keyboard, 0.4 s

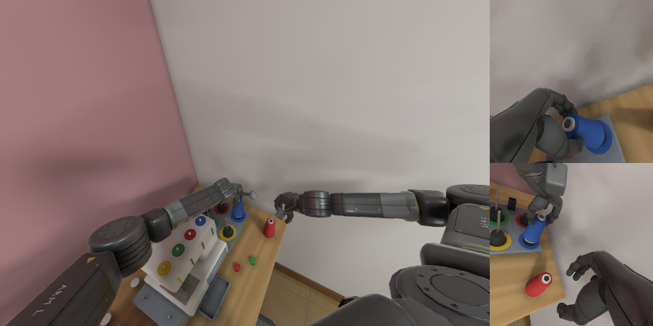R 154 581 373, 0 100 0, -33 0 94, 48, tips 15 15 124, 24 78 125, 6 79 126, -10 41 66, -22 39 59. L -36 638 476, 2 100 -1, -19 0 -98, 35, tips 15 -20 124, 24 -70 126, 6 -71 125, -10 -42 56, -22 -42 51. Base. Camera 778, 0 64 77, 100 0 0

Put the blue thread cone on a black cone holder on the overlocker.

L> f21 x15
